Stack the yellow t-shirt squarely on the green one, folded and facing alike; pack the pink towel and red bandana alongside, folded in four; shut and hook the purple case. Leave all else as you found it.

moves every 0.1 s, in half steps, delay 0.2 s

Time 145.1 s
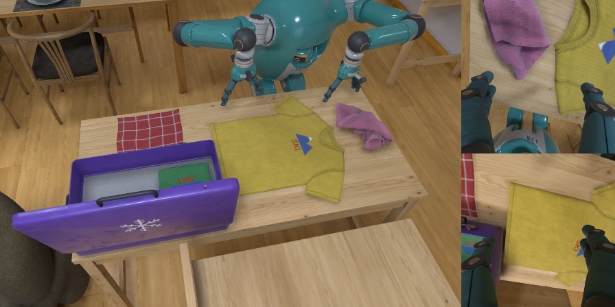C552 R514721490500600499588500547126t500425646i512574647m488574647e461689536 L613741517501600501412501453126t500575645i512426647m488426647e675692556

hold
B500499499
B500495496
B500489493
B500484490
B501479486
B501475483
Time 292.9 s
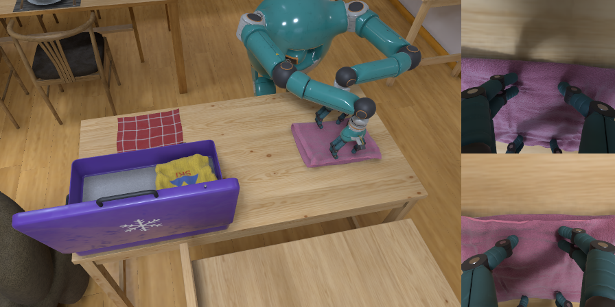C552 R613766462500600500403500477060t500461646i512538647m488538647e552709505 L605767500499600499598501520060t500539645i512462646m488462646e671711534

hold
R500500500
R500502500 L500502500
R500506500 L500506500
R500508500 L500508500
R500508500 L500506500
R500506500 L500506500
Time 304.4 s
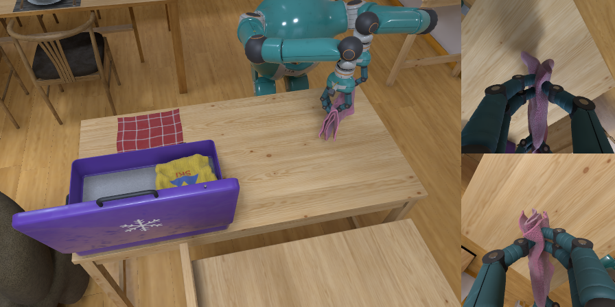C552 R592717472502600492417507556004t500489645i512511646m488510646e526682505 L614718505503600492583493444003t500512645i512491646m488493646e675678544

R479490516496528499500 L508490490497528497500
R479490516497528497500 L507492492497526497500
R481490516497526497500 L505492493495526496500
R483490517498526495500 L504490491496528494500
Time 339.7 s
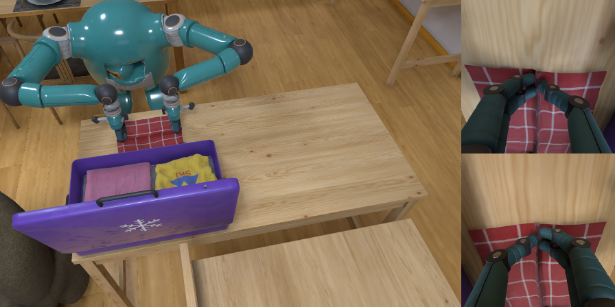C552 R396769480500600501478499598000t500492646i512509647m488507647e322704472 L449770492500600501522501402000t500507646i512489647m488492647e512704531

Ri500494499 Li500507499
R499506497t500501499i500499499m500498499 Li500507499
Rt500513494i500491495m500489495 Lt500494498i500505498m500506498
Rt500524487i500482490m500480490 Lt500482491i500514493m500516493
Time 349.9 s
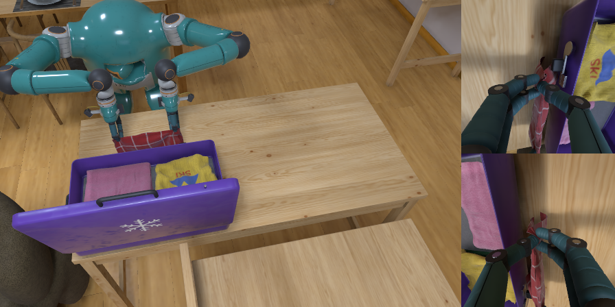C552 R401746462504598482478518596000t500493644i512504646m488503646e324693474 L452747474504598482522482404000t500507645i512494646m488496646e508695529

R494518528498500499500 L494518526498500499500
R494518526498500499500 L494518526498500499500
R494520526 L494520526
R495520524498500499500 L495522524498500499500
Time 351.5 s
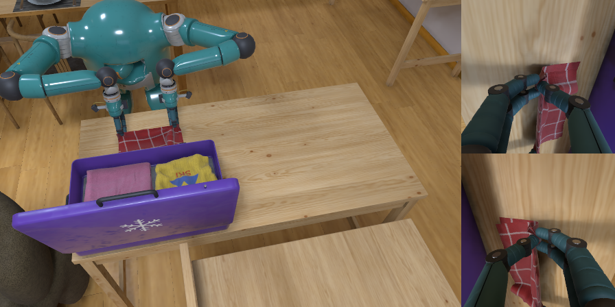C552 R396763483505597477478523595000t500493644i512504646m488503646e323698473 L447764495505597477521477405000t500507645i512494646m488496646e514700534

R497518518 L495518518498500499500
R497514514 L497512514
hold
L499502502
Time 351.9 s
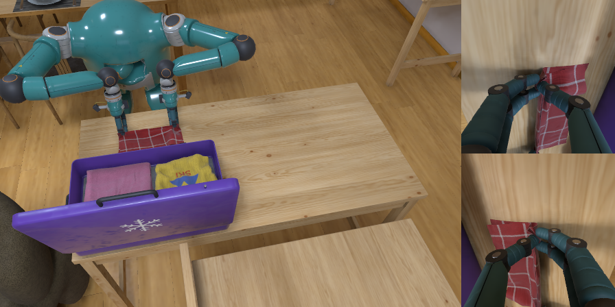C552 R395767487505597477478524595000t500493644i512504646m488503646e324701472 L446768499505597476521476405000t500507645i512494646m488496646e514702534

hold
hold
Rt500528482i500477487m500478487 L500500500502500501500t500471481i500523487m500523486
R499498502502500501500t500517489i500488493m500489493 L499500502504500500500t500482488i500513492m500512492
R499498504504500500500t500494498i500510499m500511499 L499498502504500500500t500506498i500492499m500490499
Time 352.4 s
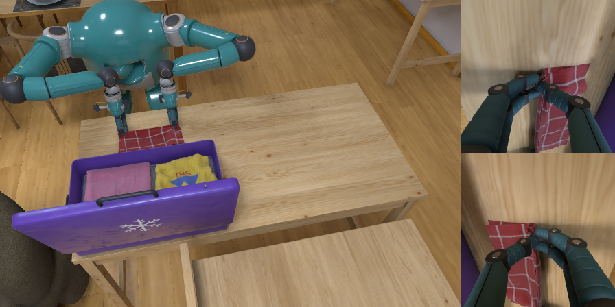C552 R395768488505597477478524595000t500493644i512504646m488503646e324701472 L446768500505597476521476405000t500507645i512494646m488496646e514703534

R499496504506500500500t500477501i500524501m500524501 L499496504506500502500t500523501i500477501m500477501
R498496506506500502500t500473502i500528501m500528501 L500496506506498502500t500527502i500474501m500472501
R498496506506500502500t500479502i500521501 L500496506506500500500t500521502i500480501
R500498506508500501500t500491500i500509500m500510500 L498498506506500500500t500509500i500491500m500490500
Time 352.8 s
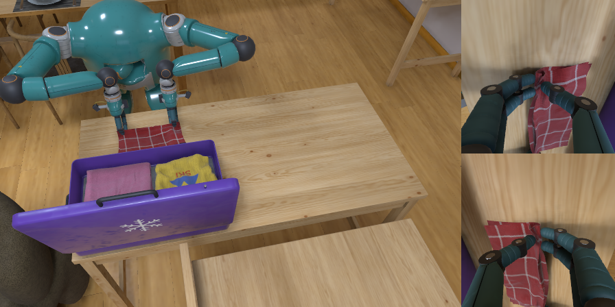C552 R395767488505598480478521595018t500482644i512517646m488517646e324701472 L446768500504598480522480404018t500519645i512482646m488484646e514702534

R499498504508500501500t500498500 L496498505507500503500t500502500
R499498504506500500500 L499498504507500503500
R500498506506500502500 L500498504506500500500
R499498508506500502500 L500498506506500500500
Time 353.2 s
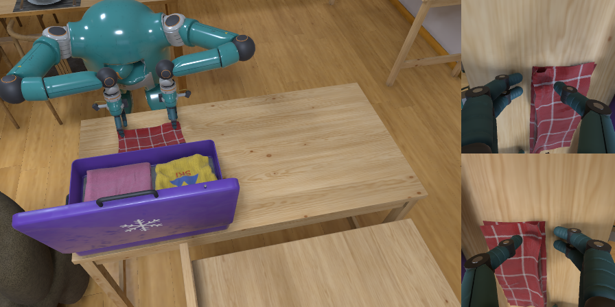C552 R395767490504599485478516596047t500467645i512531646m488531646e323701472 L445767502503599485522485404047t500533645i512469646m488469647e514702534

R498498506506500500500 L497498507506500502500
R498498506508500501500 L497498507506500502500
R499500508507500503500 L499498508508500501500
R500500506
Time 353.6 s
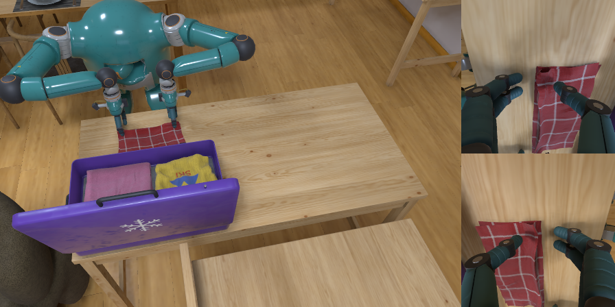C552 R394766491503599489478511597046t500468645i512531646m488531646e323702472 L445767503502599489522489403047t500532645i512469646m488469647e514702534

R499500504504500501500 L499500502504500501500
L499500502
L499500502
hold
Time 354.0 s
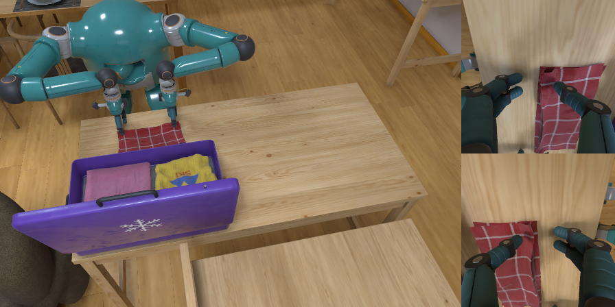C552 R394766492501600493478507597046t500468645i512531646m488531646e323702472 L445767504502600494522493403047t500532645i512469646m488469647e513702534

hold
R500488500 L500490500500498500500
R499474497503496499500 L500478500502496501500
R501462492506490500500 L498464499504490501500
R506460485506486502500 L496460499506486502500
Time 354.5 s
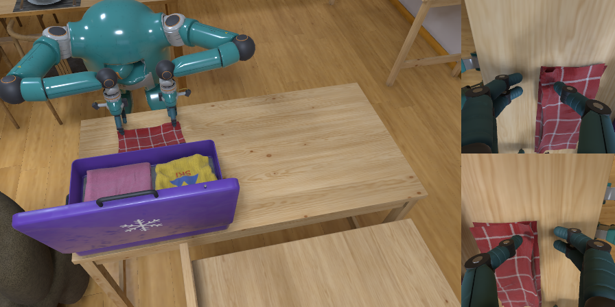C552 R394765492501600493478507597046t500468645i512531646m488531646e323701472 L445766504502600494523493403047t500532645i512469646m488469647e514701534

R509468482504478501500 L494470498504476501500
R511480483502470501500 L491482496502470501500
R514486480502466501500e508492501 L487486495502466501500e488486487
R518488475502464501500 L483484494502464501500
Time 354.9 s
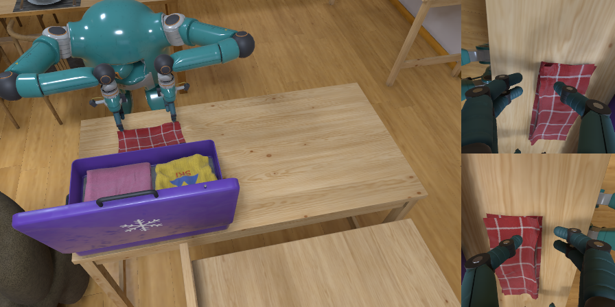C552 R395758490501600497467504594046t500468645i512531646m488531646e322698473 L444759504501600496534496406047t500532645i512469646m488469647e513698534

R520486469502464501500 L481486493502464501500
R524486466502466501500 L479488492502466501500
R524488464499466502500 L478488491501466503500
R525490467500464500500 L476488491501466503500
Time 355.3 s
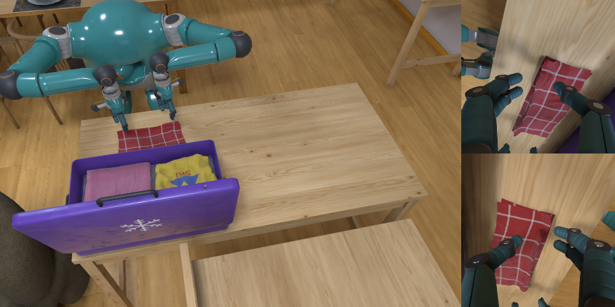C552 R399754485501600499444502583046t500468645i512531646m488531646e324698473 L441756503501600498557497418047t500532645i512469646m488469647e510696530

R525492469502466501500 L476490491502466501500
R524494471502466501500 L476494491502466501500
R523496474500466500500 L478498491501466503500
R520498480500466500500 L481498493499466502500
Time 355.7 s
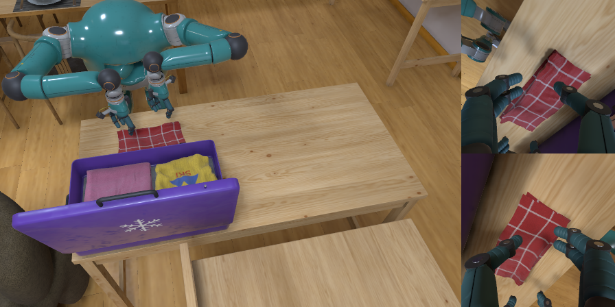C552 R404752477501600500425501566046t500468645i512531646m488531646e329698472 L436753501501600499576499435047t500532645i512469646m488469647e506695525

R521500484502466501500 L481500493499466502500
R523502485503464499500 L481500493497466501500
R526504488503464499500 L481500493497466501500e483492487
R528504489503466499500 L481500493497466501500e483486489
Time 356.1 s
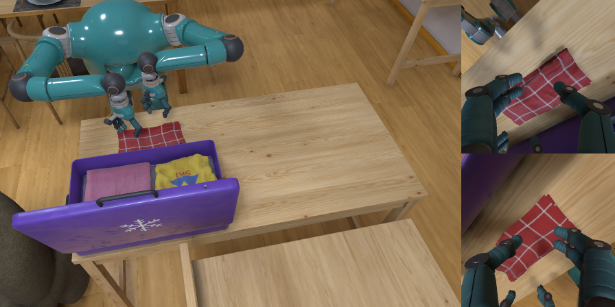C552 R409752473500600501410500544046t500468645i512531646m488531646e334699472 L431753499500600499590499456047t500532645i512469646m488469647e502694522

R529504492503466499500 L481502493497466501500e483494487
R530504494501466498500 L479504494497466501500e482498485
R532504495501466498500 L479504494497464501500e482492487
R531506497502466501500 L479506494497468501500e476458495
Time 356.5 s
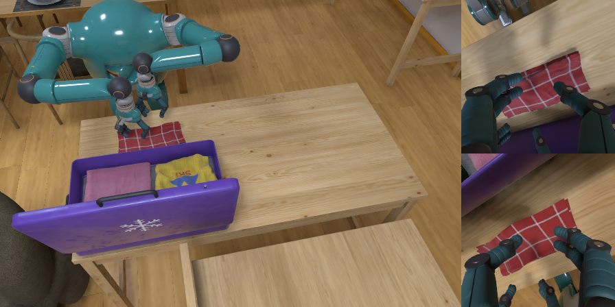C552 R414752470500600503402500520046t500468645i512531646m488531646e340701472 L427753498501600497598499481047t500532645i512469646m488469647e499693519

R524506498502474501500 L477508500500478500500e460402508
R517504500501482498500 L485504501500486500500e445366526
R511506500501486498500 L495500496500484500500e443372536
R513504501500488500500 L498500493499484502500e445402532
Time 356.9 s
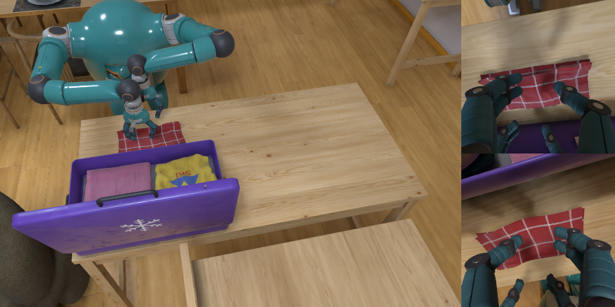C552 R421753470499600504400499496046t500468645i512531646m488531646e347702473 L423755497501600496600499503047t500532645i512469646m488469647e492682518

R515504499500488500500 L498502493497486501500e448426525
R515504499500486500500 L494504498498486499500e443438521
R515506499500484500500 L493504497498484499500e436442521
R511504500500488500500 L495502496498488499500e454462515
